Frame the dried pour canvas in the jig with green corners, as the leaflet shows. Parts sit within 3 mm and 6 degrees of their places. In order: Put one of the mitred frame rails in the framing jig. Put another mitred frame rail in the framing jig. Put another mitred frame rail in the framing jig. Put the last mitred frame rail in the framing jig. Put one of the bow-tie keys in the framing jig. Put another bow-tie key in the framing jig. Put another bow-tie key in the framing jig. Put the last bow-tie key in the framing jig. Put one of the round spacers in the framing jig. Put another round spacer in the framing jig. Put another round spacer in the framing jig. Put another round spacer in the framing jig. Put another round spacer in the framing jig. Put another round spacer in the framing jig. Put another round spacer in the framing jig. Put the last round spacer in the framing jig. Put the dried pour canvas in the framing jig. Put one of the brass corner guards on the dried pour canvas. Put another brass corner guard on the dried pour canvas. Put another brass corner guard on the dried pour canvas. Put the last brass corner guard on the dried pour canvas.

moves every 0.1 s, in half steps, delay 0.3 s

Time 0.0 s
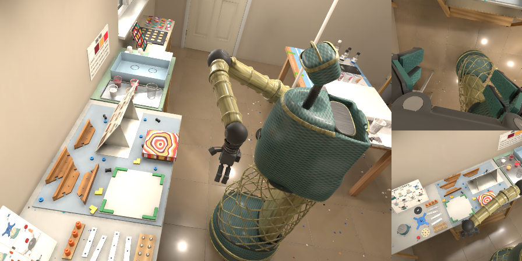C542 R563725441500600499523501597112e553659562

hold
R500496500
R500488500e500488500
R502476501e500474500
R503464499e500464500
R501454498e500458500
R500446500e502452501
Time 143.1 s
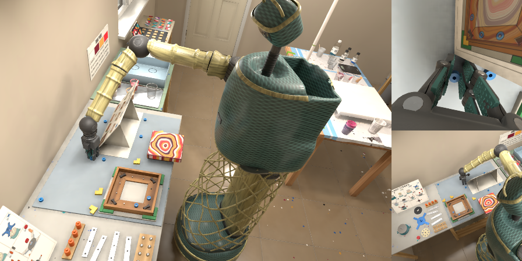C542 R400805511501600500594499466019e452669587

R534464458500526500500
R554482433501540498500
R571490415501552498500
R576488406500558500500
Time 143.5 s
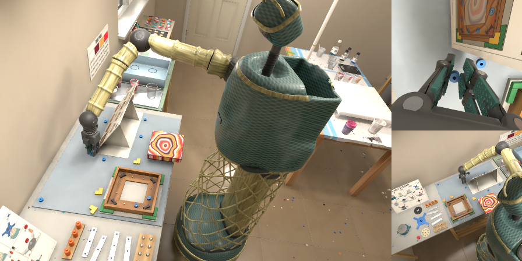C542 R402793509500600500592500461019e453661590

R582490405502562501500
R582490405500562500500
R580490404500562500500
R580490404500562500500
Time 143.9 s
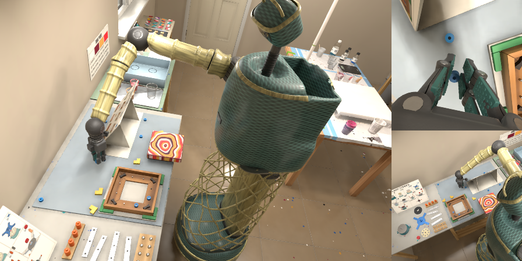C542 R416790492500600500572500431019e451654578

R579490406500560500500
R577494409500558500500
R564506425500550500500
R547520445498538499500
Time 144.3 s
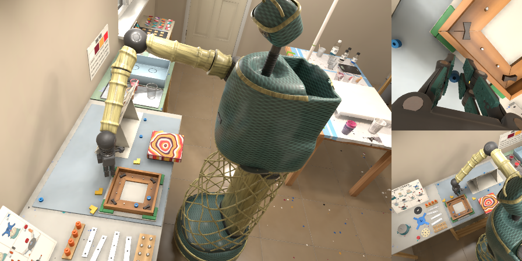C542 R433788470499600500532500405019e451648558

R525534468498522499500
R511542486
R502526497500502500500
R503508499
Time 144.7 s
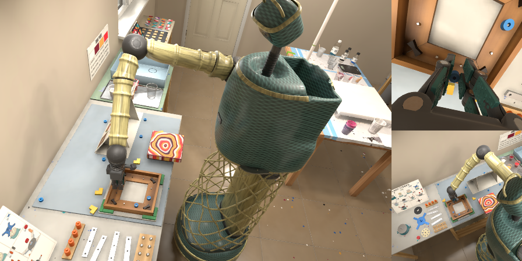C542 R447789454500600500496500400019e453647541

hold
hold
R497506498498500499500
R495512497497500498500
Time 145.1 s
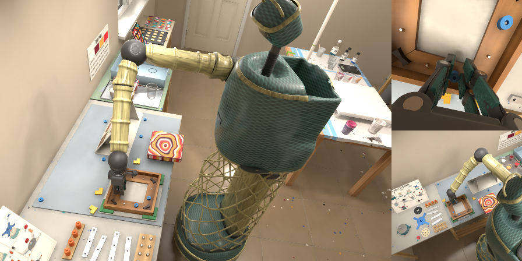C542 R449795452500600500492500400019e452651537

R497512498
R498508499
R500508500
R500508500
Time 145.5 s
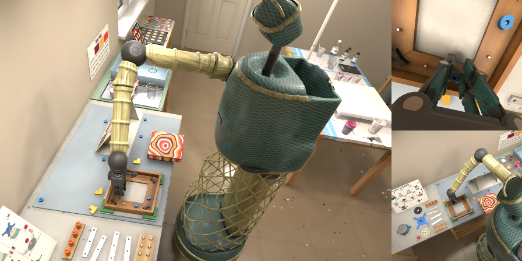C542 R449796451501600499492499400019e452653538

R500506500
hold
hold
hold
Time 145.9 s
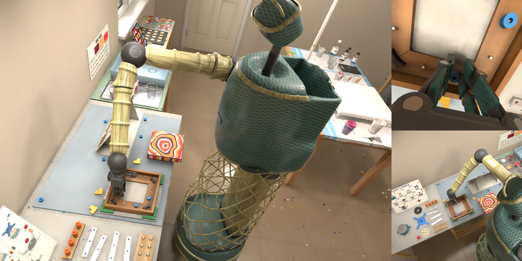C542 R448798451501600499492499400019e452655537

R502502501
R500504500500500500510
hold
hold
R503500499
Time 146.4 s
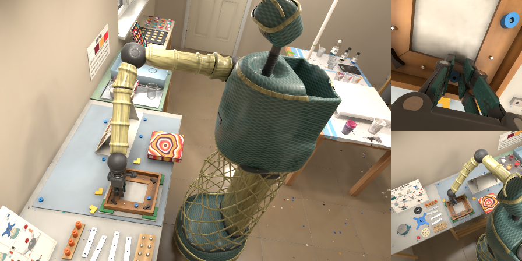C542 R448799451501600499492499400019e452655537

R503496499
R500476500
R500456504
R503458518
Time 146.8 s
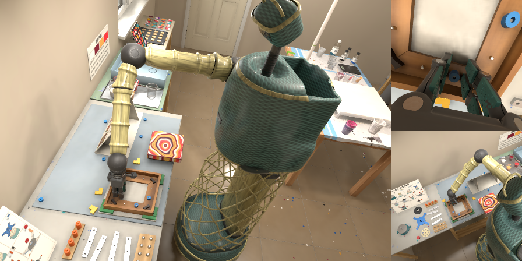C542 R448799451501600499492499400029e452655537

R507474538500498500500
R510488570500494500500
R513496598500492500503
R515500618500492500500
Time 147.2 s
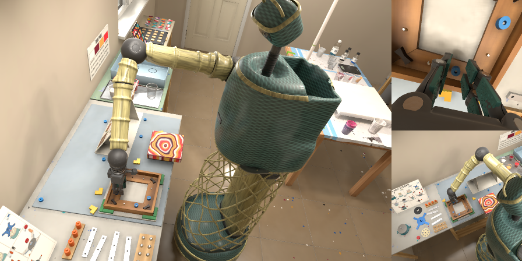C542 R449792453501600499492499400029e452650540

R518500625500492500500
R520500626501492498500
R517500627503492499500
R517500627503492499500
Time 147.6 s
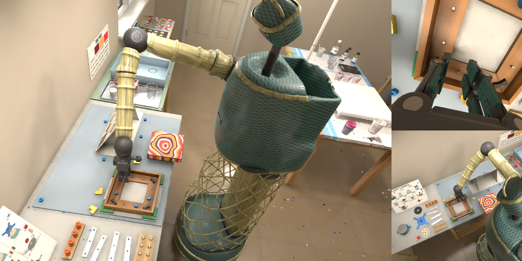C542 R451791473500600498497498400032e452643555

R518500625501492498503e517474589
R518500625501492498500e521476589
R517500627502492501500e526480597
R518500625502492501500
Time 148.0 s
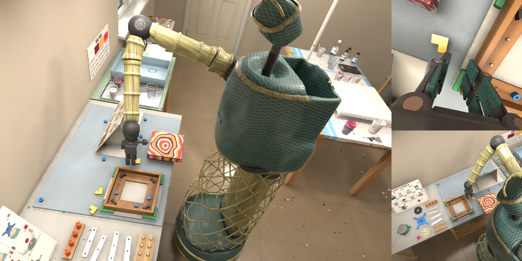C542 R455791501500600499503499400032e454637576

R517500627503492499500
R518500625503492499500
R518502621502492501500
R513506603502492501500
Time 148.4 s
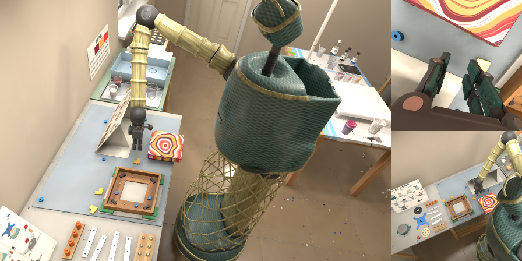C542 R459791530500600499510499400035e460633598

R511514583503494499500
R506526551
R502536523
R501526506
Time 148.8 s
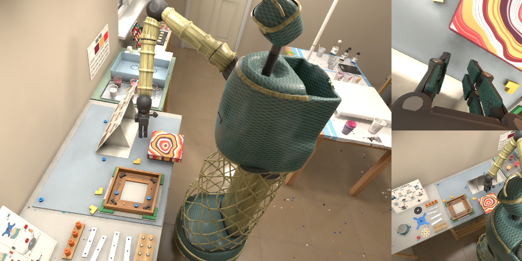C542 R463791556500600499516499401035e470630618

R500508500500498500500
hold
hold
hold
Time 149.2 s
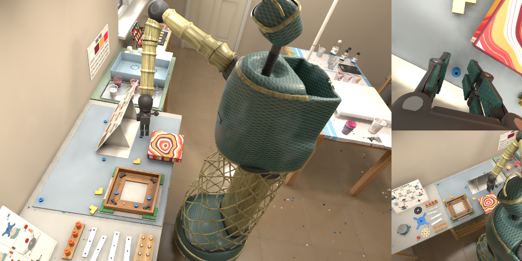C542 R464798563500600500517500401035e471634622

hold
R499498497
R499498497
hold
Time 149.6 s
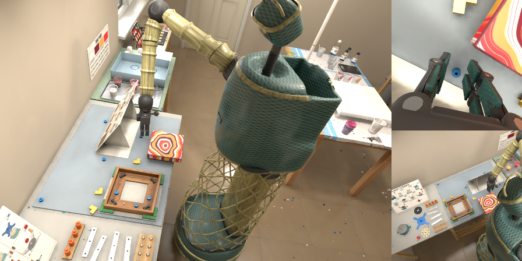C542 R464798563500600500518500402035e471634622

hold
R497514493
R495530490502502501500
R495534492
